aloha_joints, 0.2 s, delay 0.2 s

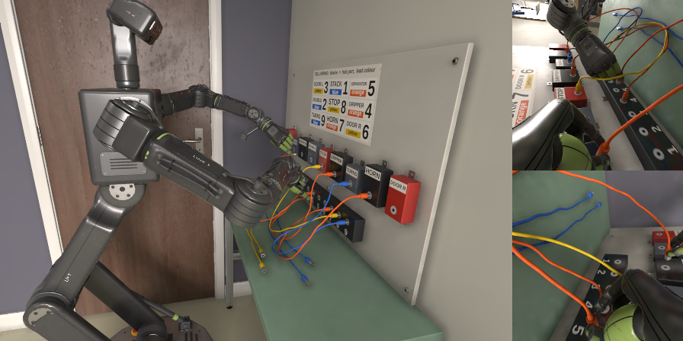R joints 58 25 -72 89 46 -39 -40, 593 7 107, 71 0 -71, 0 100 -1, 3, tips 13 34 125, 16 58 126, 7 45 63, -10 43 57, -22 42 51. L joints 104 55 -115 98 111 -22 -76, 594 194 228, 71 0 -71, 0 100 0, 3, tips 14 -34 125, 16 -58 126, 7 -45 64, -10 -42 57, -22 -42 52. Torso joints 446. Base. Camera 176 -890 497, 23 93 -29, 97 -24 2
[1.820, 0.953, -1.999, 1.702, 1.945, -0.376, -1.334, 0.03, 0.014, -0.034, 0.125, 0.016, -0.058, 0.126, 0.007, -0.045, 0.064, -0.010, -0.042, 0.057, -0.022, -0.042, 0.052, 1.018, 0.441, -1.252, 1.550, 0.805, -0.675, -0.705, 0.03, 0.013, 0.034, 0.125, 0.016, 0.058, 0.126, 0.007, 0.045, 0.063, -0.010, 0.043, 0.057, -0.022, 0.042, 0.051, 0.446, 0.000, 0.000, 0.000]

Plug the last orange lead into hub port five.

[1.820, 0.950, -2.002, 1.703, 1.939, -0.372, -1.327, 0.00, 0.015, -0.040, 0.123, 0.017, -0.051, 0.124, 0.007, -0.044, 0.065, -0.011, -0.042, 0.058, -0.022, -0.041, 0.052, 1.018, 0.440, -1.252, 1.546, 0.806, -0.674, -0.708, 0.00, 0.016, 0.042, 0.122, 0.017, 0.049, 0.124, 0.007, 0.044, 0.065, -0.011, 0.042, 0.058, -0.022, 0.041, 0.053, 0.446, 0.000, 0.000, 0.000]
